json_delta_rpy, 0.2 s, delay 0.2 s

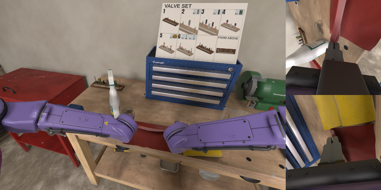R 549 -75 958, 70 -13 -70, -69 14 -71, 2. L 562 168 954, 70 19 -69, -71 13 -69, 2. Base. Head 10 35. Camera 137 16 1436, 81 14 -57, 18 -98 0

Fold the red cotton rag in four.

{"right": {"position": {"x": -12.0, "y": 0.2, "z": -13.9}, "rotation": {"roll": -0.6, "pitch": -1.0, "yaw": -0.9}, "grip": 0.00}, "left": {"position": {"x": -12.2, "y": -0.2, "z": -14.2}, "rotation": {"roll": -3.6, "pitch": -1.3, "yaw": -1.0}, "grip": 0.00}}
